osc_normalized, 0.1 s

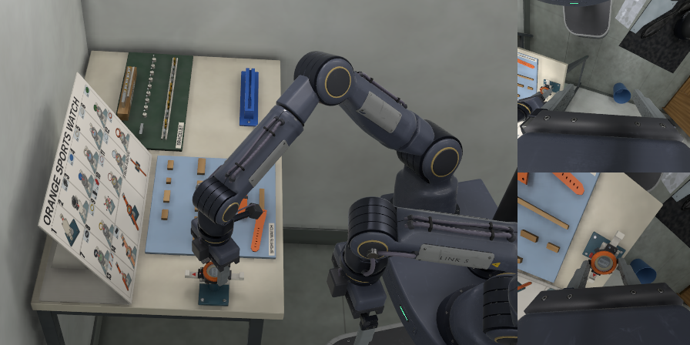R 559 -88 75, 0 0 -100, -34 94 0, 53. L 400 198 321, 0 0 -100, 0 100 0, 110. Base. Camera 763 766 1384, -21 -63 -75, -97 25 6

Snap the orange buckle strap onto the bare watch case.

[-0.010, -0.011, 0.048, -0.001, 0.003, -0.028, -0.14, 0.000, 0.000, 0.000, 0.000, 0.000, 0.000, -1.00, 0.000, 0.000, 0.000]
